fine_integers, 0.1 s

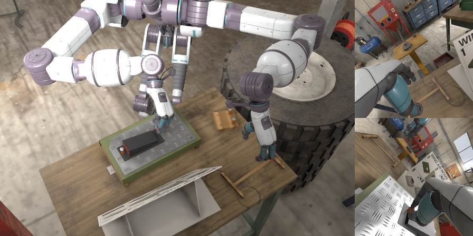R 640 137 130, 28 -21 -94, 77 63 9, 1, tips 22 41 153, 24 70 155, 9 56 79. L 706 506 205, -13 -12 -98, -72 -67 17, 68, tips 22 -13 153, 33 -102 155, 9 -102 154. Base. Camera 1430 372 1255, -60 -12 -79, -19 98 0
64030,13722,12956,12131,25072,-925,111,2199,4144,15298,2429,6976,15539,887,5616,7859,70641,50631,20503,27339,-11865,-1033,6848,2155,-1315,15303,3343,-10216,15460,934,-10189,15405,0,0,0

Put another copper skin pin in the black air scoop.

64149,13700,12816,12000,25044,-1525,0,2384,4962,15086,2630,6061,15257,889,5615,7844,70659,50600,20485,27339,-11865,-1035,6868,2176,-1335,15302,3345,-10196,15459,925,-10164,15398,5,-7,-2
